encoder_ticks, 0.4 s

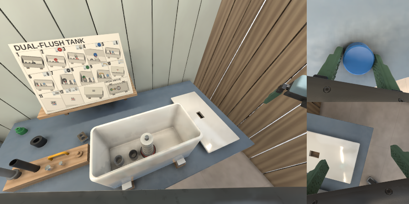R joints 147 87 -107 124 -100 98 79, 408 -472 330, 24 -24 -94, -70 -71 0, 110. L joints 109 131 -141 132 -131 37 5, 116 474 19, 21 -4 -98, -17 -99 1, 52. Torso joints 427. Base. Head -1 47. Camera 182 -1 616, 68 -1 -73, -2 -100 0
3720,3032,827,3454,914,3168,2944,110,3290,3539,448,3545,553,2471,2107,52,427,0,0,2048,2037,2583

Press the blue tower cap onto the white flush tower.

3720,3033,827,3453,913,3168,2943,110,3261,3548,485,3566,572,2476,2101,37,427,0,0,2048,2036,2583
